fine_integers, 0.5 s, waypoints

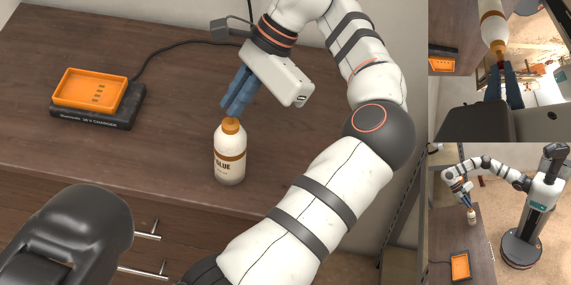R 377 -368 190, 1 57 -82, -100 0 -1, 9. Camera -160 -23 902, 53 -31 -79, -52 -85 -1
37702,-36820,18970,-18725,18727,5768,915

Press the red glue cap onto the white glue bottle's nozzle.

37796,-36841,19194,-18831,18825,5775,469
